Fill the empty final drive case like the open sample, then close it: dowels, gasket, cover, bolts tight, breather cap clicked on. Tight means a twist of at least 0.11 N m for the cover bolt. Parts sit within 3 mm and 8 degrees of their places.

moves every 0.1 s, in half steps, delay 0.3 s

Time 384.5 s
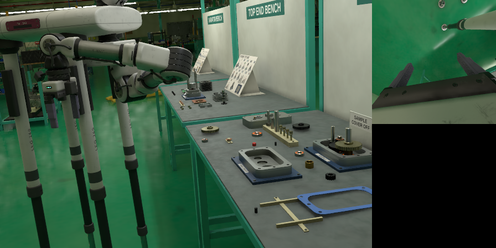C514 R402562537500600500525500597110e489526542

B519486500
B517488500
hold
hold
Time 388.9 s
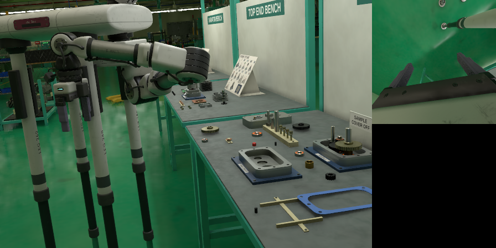C514 R413562525500600500525500597110e501526531

hold
hold
hold
hold
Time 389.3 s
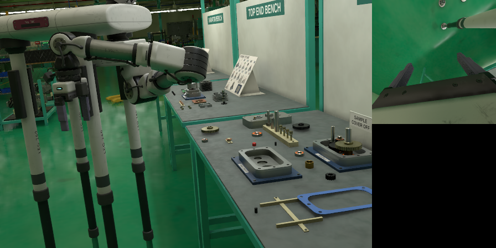C514 R413562525500600500525500597110e500526531

B497502500
B488507500
B481512500
B481512500
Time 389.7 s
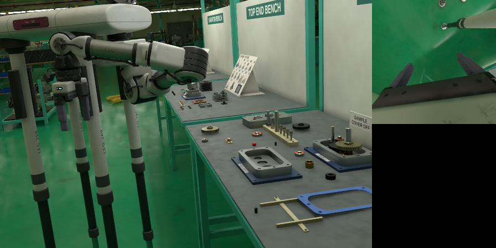C514 R413562525500600500525500597110e500526531

hold
hold
hold
hold
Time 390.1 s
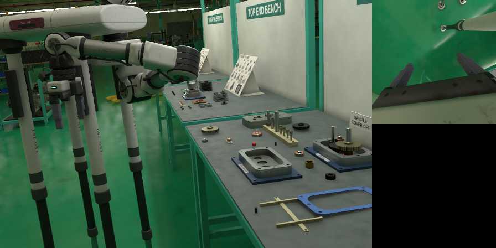C514 R407562532501600500525500597110e495526537

hold
hold
hold
hold
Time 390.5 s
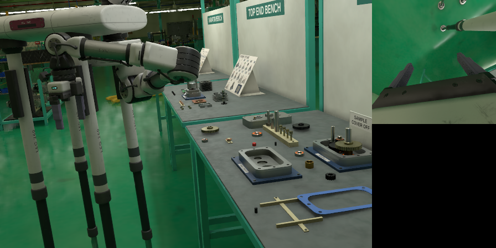C514 R408562531500600500525500597110e495526537

hold
B505500500
B517499500
B528498500
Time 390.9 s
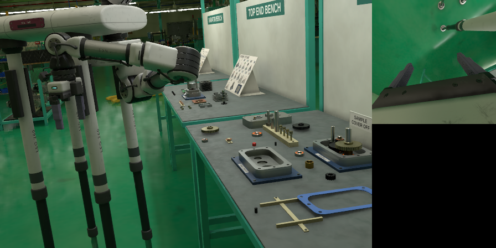C514 R408562531500600500525500597110e495526537

B529498500
B519499500
hold
hold
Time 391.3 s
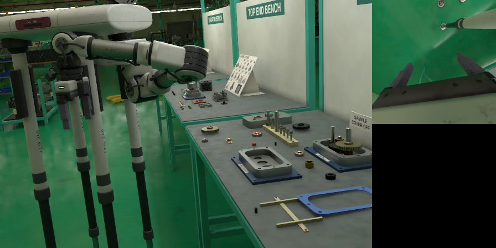C514 R417562528500600500525500597110e504526534

hold
hold
hold
hold
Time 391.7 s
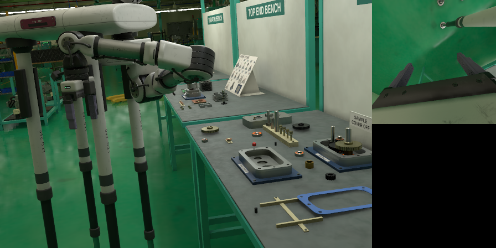C514 R418562528500600500525500597110e506526533

hold
B495500500
B484501500
B473501500
